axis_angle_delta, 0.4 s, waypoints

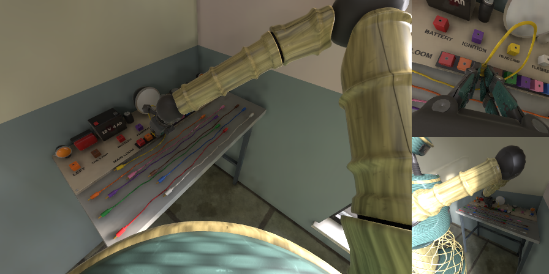R 635 225 51, 38 43 -82, 77 -64 3, 11. Base. Camera 130 2 566, 68 2 -74, 3 -100 0

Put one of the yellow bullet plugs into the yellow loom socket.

position: 0.0 0.0 0.1; rotation: 0.98 0.08 -0.17 0.4; gripper: 2.3
base: 0.0 0.0 0.0
